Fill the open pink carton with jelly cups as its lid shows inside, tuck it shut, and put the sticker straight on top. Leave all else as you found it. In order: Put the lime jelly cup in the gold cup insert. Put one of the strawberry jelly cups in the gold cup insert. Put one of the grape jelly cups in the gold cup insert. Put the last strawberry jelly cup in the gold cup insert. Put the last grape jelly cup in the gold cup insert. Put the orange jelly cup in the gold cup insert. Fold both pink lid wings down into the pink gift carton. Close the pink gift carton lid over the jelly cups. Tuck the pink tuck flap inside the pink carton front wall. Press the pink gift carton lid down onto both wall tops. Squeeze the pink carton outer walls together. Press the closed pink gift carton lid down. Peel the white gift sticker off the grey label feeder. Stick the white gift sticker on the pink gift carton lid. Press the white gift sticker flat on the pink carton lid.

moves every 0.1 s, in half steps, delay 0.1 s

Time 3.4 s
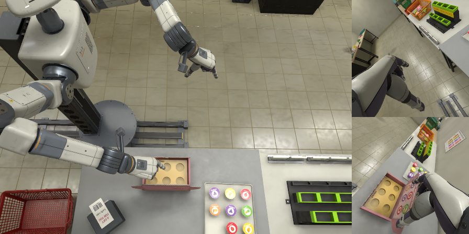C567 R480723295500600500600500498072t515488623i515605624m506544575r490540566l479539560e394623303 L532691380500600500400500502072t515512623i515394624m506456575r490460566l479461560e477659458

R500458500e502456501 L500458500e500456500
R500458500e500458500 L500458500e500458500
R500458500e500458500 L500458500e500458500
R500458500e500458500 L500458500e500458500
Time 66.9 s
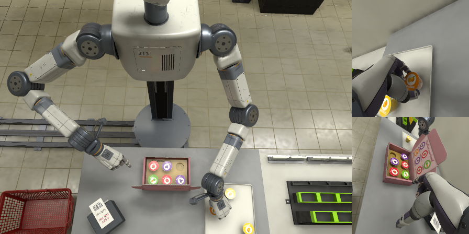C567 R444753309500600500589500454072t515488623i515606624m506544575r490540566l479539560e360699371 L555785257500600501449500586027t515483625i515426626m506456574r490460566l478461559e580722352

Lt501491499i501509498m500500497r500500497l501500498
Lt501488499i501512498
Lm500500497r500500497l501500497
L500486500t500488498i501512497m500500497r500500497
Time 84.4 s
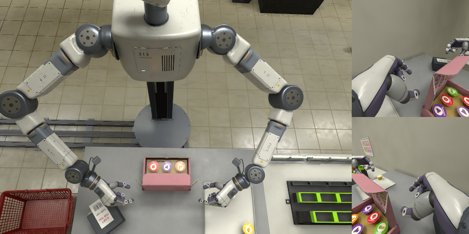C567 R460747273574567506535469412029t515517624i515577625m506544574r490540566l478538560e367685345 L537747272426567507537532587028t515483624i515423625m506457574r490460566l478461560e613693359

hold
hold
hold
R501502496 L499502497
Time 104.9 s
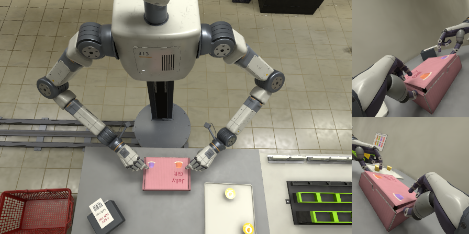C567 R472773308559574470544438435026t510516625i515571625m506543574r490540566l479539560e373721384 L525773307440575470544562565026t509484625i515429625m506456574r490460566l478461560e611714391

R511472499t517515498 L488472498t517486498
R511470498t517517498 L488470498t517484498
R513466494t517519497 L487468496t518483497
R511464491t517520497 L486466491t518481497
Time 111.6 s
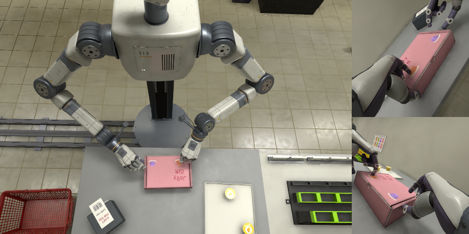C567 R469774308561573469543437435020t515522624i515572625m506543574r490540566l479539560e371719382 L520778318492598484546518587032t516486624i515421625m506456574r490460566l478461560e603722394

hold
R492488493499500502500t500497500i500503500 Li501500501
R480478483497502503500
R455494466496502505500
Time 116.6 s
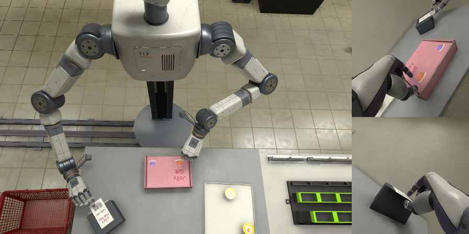C567 R416774264552550431530413460002t515534624i516560626m506543574r490540566l479539560e375715362 L520766318492598485546517587012t515473624i515434625m506457574r490460566l479461559e606719391

Rt500504500i501495500
Rt500504500i501495500
Rt500504500i500495500
Rt500505500
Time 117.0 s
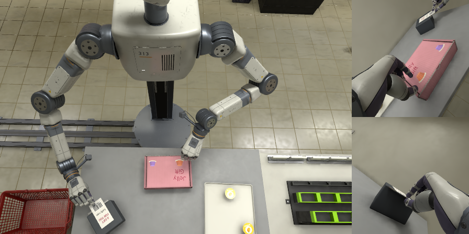C567 R416774264552550431530413460000t515538625i517555626m506543574r490540566l479539560e375715362 L520766318492598485546517587012t515473624i515434625m506457574r490460566l479461559e606719391

Rt500504498i500496498l500500499
Rt501508497i502492497m500500498r500500498l500500498
Rt501511495i502488495m500500497r500500497l501500497
R500498500m500500497r500500497
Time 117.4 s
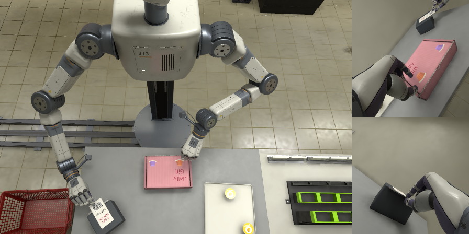C567 R416774264552550430530413460000t515540624i517554626m506544573r490540565l478539558e375715362 L520766318492598485546517587012t515473624i515434625m506457574r490460566l479461559e606719391

R502492501503502499500i502488495m500500497r500500497l501501497
R503486499504504495500m500500497r500500497 L499500496501496503500
R503478497504506493500t501510497m500500497r500500497l500500498 L501500485506492508500
R504468495507506492500m500500497r500500497l500500498 L501502473510486514500
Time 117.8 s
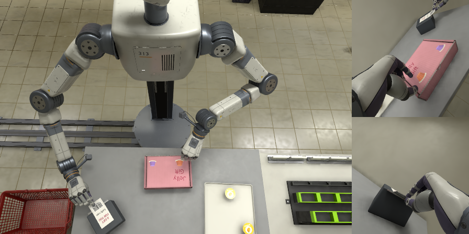C567 R416772264551550430527413458000t515541623i517553625m506544569r490540561l479540555e374715363 L520766318491598485544517588012t515473624i515434625m506457574r490460566l479461559e606720391

R507456492508506490500e476476509 L503502461514480520500
R508448488505506491500m500500497r500501497l500501498 L503504454518476523500
R508440488 L502504450519474525500
R508430488m500500497l500501498 L502504450519474525500
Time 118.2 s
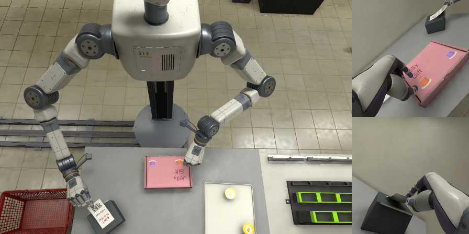C567 R418763262551550430520414453000t515542624i517552625m506544566r490540558l479540553e370711365 L520767310479597494530513595012t515473624i515434625m506457574r490460566l479461559e604721388

R510422491 L501504452517474525500
R519428500500502500500m500501498r499501499l500501499 L503504453517472525500e484510480
R539448515500508500500 L503504454517474525500
R565474532501514498500 L503504459516478522500
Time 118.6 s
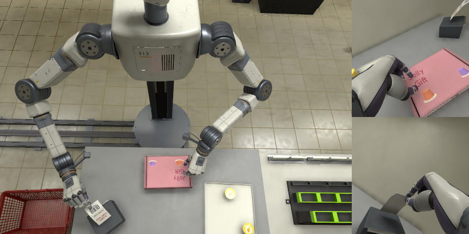C567 R421749261550550430520414453000t515542624i517552625m506544563r490541557l478542551e364705368 L520767301462593500510504599012t515473624i515434625m506457574r490460566l479461559e600724384

R585496548499518497500r500502499e521552551 L501504471511484516500
R595508555498520499500 L501502484506490508500
R598510558498522499500
R600510559500522500500
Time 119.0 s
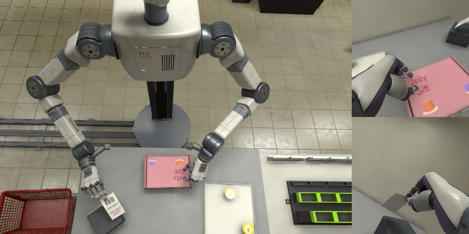C567 R437748270542550424513414451000t515542624i517552625m506545563r490543556l478542551e367713378 L520768295453588502500497600012t515473624i515434625m506457574r490460566l479461559e598725382

R600510561499522502500e586584569 L499500502500500500500
R598510558497522501500
R599512557497522501500
R599512557499522502500
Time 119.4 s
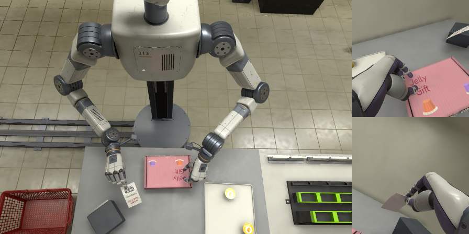C567 R457750282529549418504414450000t515542624i517552625m506545563r490543556l478542551e384731392 L519768296453588502500497600012t515473624i515434625m506457574r490460566l479461559e598725382

R601510557499522502500
R601510557500522500500e606538542
R601510557500520500500
R601510557498520499500
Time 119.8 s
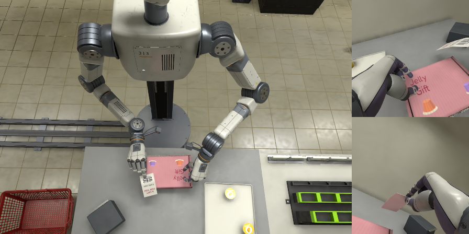C567 R476752294516549414497414450000t515542624i517552625m506545563r490543556l478542551e406741403 L519768296453588502500497600012t515473624i515434625m506457574r490460566l479461559e598725382

R601512557498522499500
R587508548500520500500
R564506536500514500500
R535504520t502509497
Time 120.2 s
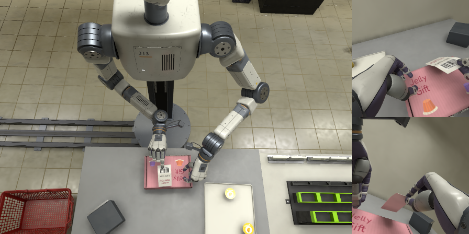C567 R495754304504549413490413451000t515542624i517552625m506545563r490543556l478542551e428744409 L520768296453588502500497600012t515473624i515434625m506457574r490460566l479461559e598725382

R513502506500502500500
hold
hold
hold
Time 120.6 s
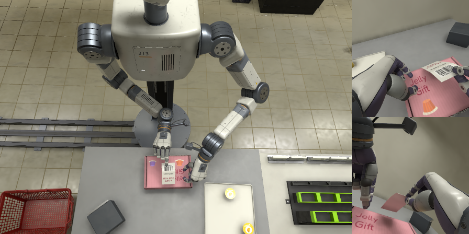C567 R497754306502549413489413452000t515542624i517552625m506545563r490543556l478542551e433744410 L519768296453588502500497600012t515473624i515434625m506457574r490460566l479461559e598725382

hold
hold
R500512500501504496500
R500522500503506492500
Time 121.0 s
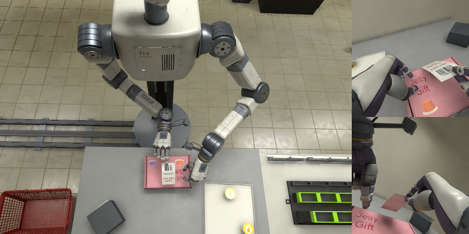C567 R497755306502549413489413451000t515542624i517552625m506545563r490543556l478542551e433744410 L519768296453588502500497600012t515473624i515434625m506457574r490460566l479461559e598725382

R502524501502506494500
R501524503e501502490
R501526511
R498530518 L497500501
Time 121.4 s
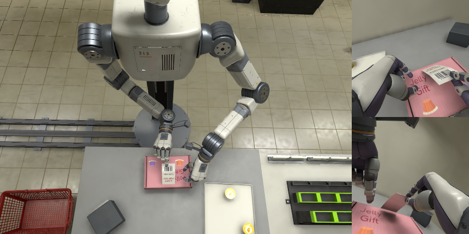C567 R498760306501549413485414451000t515542624i517552625m506545563r490543556l478542551e435744409 L520768296453588502500497600012t515473624i515434625m506457574r490460566l479461559e598725382

R498532525 L494500500502500501500
R499536523 L489500501
R500536519 L482500498503500499500
R500536513 L473504497
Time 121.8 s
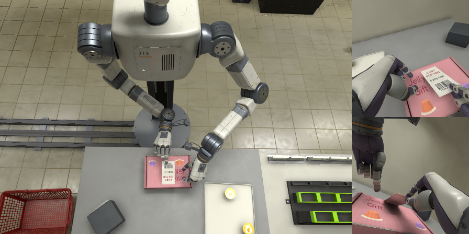C567 R497766311501549413485414451000t515542624i517552625m506545563r490543556l478542551e433744410 L518768296453588503500496600012t515473624i515434625m506457574r490460566l479461559e597725381

R499534508 L465508497
R500528506 L458512499
R501522504t503509497 L456516500
R499514502 L460520499
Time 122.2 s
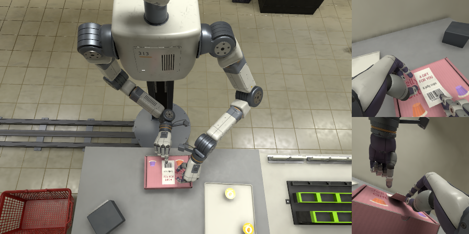C567 R497772312501549413485414451000t515542624i517552625m506545563r490543556l478542551e434744409 L511770295453588504500496600012t515473624i515434625m506457574r490460566l479461559e592729379

L466524499
L473524499
L483524501
L489520501
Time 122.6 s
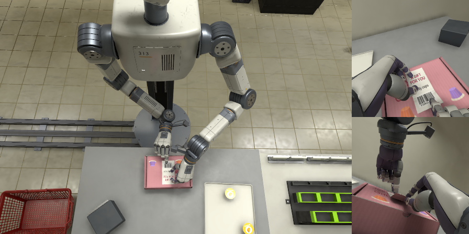C567 R497774313501549413484414451000t515542624i517552625m506545563r490543556l478542551e434744408 L504774295453588504500496600012t515473624i515434625m506457574r490460566l479461559e585733378

L496518501
L497518501
L499516502
Li499497501
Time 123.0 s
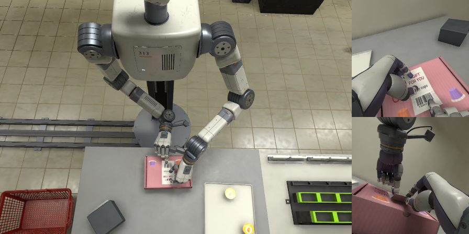C567 R497774312501550413485414451000t515542624i517552625m506545563r490543556l478542551e434744408 L504776295453588503500497600012t516473624i516436624m506457574r490460566l479461559e583734379

Lt499498500
Lt500494499i500501500m500500499r500500499l500500499
Lt500491498i500504499m500500497r500500497l501500497
R500496500504500499500t502505498i501495498 Lt500493499i500503500
R499494497508500501500t500499500i500499500 Lt500498500i500502500m500500497r500500497l501499497
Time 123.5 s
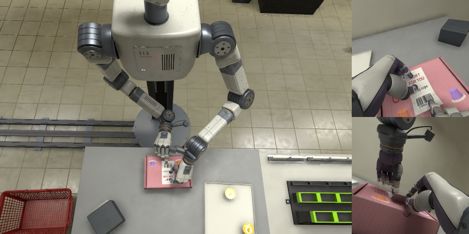C567 R497774312501549413485414451000t515542624i517552625m506545563r490543556l478542551e434744408 L504776294453588502499497600007t516469623i516437624m506457573r490460565l479461558e583734379

R499492497515500501500t500498500i500502500 Lt500501500m500500497r500500497l500500498
R499492497519500500500t500496500i499504500 Lt499507501i498494501m500500502r500500502l500500503
R499492496519500500500t500490500i499512500m500500502r500499502l500499501 Li498493502m500500502r500500502
R499496497513500500500t500476499i498523500m500497504r500497503l500500503 Li498492502m500499503r500500502
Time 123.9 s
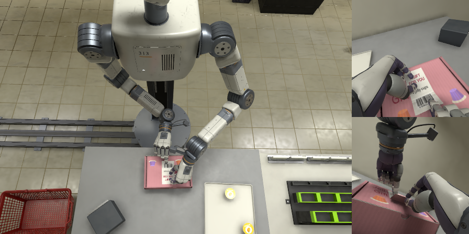C567 R497773312501557418485419443000t515538624i517553625m506545563r490543556l478542551e435744412 L503776294453588502499497600005t515468623i516439624m506457570r490460562l479461556e583734379

Rt500474499m500499507r500499505l500499504e498500499 Lt499503501i498492502m500500502r500500502
R500500500t501478498i499512500m500500504r500499503l501497504 Lt500501500i498492502m500500502
Rt501484498m500501506r500500502l501498505 Lt500501500i498490502
Rt501486499m500500505r500500502 Li498489502
